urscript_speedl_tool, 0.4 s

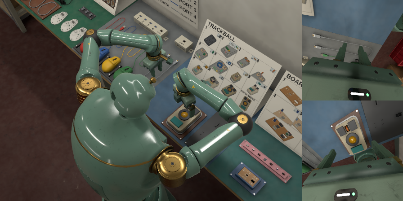R 18 1419 856, 0 100 0, 50 0 -86, 110. L -108 1435 1067, 0 100 0, -71 0 -70, 36. Base. Camera 1551, -8 84 53, 100 9 0

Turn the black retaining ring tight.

halt
